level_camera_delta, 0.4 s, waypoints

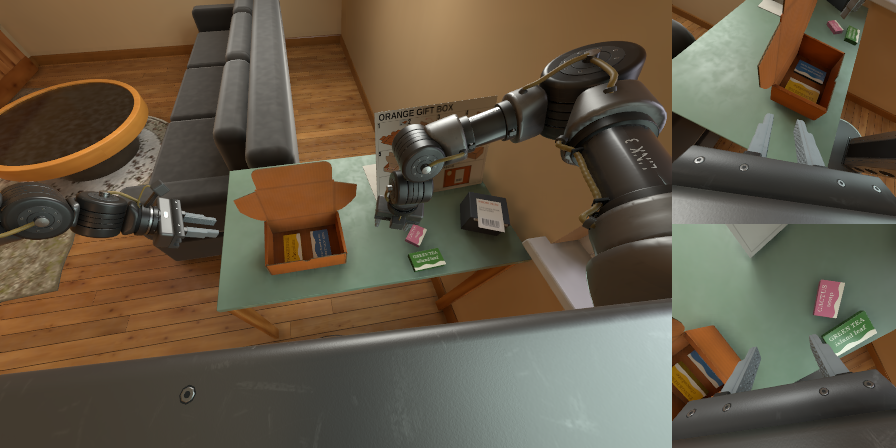R 158 584 363, 3 98 17, 98 0 -18, 69. L -322 532 322, 64 71 29, 42 -1 -91, 30. Base. Head -6 58. Camera 710, 0 85 53, 100 0 0

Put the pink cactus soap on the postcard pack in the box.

R608536535500541500500 L500498501500500500500 B500500500
